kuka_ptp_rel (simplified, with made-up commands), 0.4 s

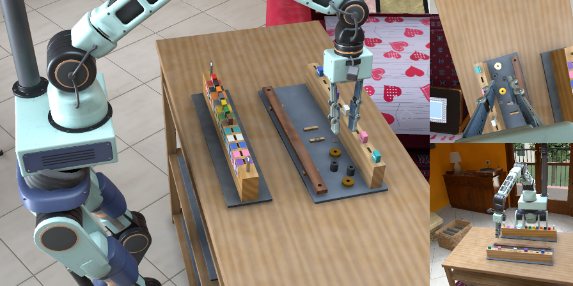R joints 3 47 -12 70 0 63 -101, 632 -148 167, -1 -16 -99, -100 0 1, 30. Torso joints 387. Base. Camera 57 -1341 1169, 17 76 -63, 97 -22 -1

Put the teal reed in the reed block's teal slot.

PTP_REL {A1 4.15, A2 15.80, A3 0.30, A4 -25.05, A5 -0.70, A6 8.54, A7 -1.34}
